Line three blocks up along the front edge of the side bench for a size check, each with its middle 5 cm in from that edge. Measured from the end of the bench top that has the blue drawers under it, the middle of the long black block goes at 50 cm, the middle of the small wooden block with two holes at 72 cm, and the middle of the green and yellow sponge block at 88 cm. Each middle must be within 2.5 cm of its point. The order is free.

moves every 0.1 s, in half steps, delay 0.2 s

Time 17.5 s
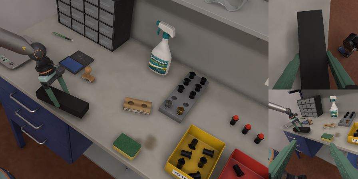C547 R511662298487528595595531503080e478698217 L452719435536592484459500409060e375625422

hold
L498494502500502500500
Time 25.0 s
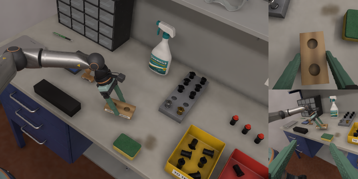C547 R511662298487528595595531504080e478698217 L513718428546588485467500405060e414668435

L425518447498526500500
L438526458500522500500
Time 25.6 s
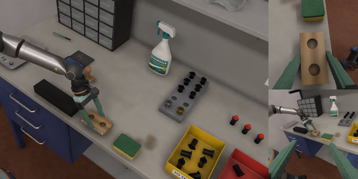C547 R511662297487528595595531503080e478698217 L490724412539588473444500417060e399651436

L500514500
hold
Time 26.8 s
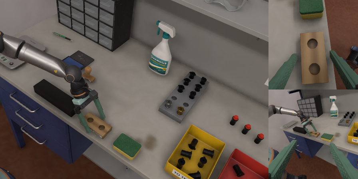C547 R511662298487528595595531503080e478698217 L489725412540588473444500417080e399651436

L492424505
L492430505
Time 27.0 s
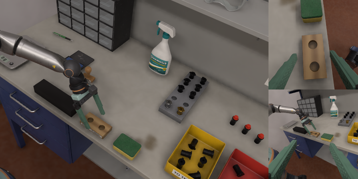C547 R511662298487528595595531503080e478698217 L489721412540588473444500417080e397648435

L494444505
L496462502
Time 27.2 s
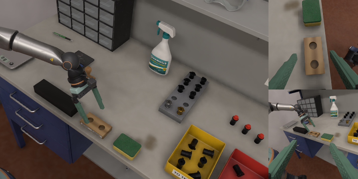C547 R511662297487528595595531503080e478698217 L488710413540588473444500417080e395644435

L498480502
hold
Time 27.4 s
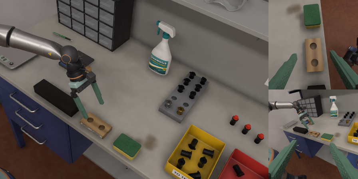C547 R511662297487528595595531503080e478698217 L487704413540588473444500417080e393641434

hold
hold
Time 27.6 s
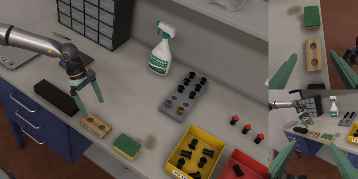C547 R511662298487528595595531503080e478698217 L487703413540587473444500417080e393641434

hold
hold
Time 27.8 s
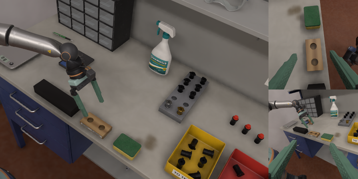C547 R511662298487528595595531503080e478698217 L487703413540587473444500417080e393640434

hold
hold
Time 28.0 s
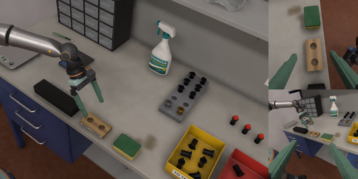C547 R511662298487528595595531503080e478698217 L487703413540587473444500417080e393641434

hold
hold
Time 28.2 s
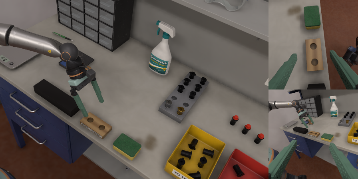C547 R511662298487528595595531503080e478698217 L487703413540587473444500417080e393641434

hold
hold
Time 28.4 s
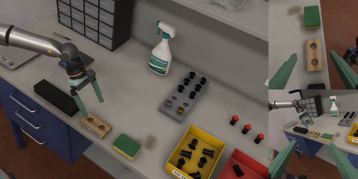C547 R511662298487528595595531503080e478698217 L487703413540587473444500417080e393641434

done
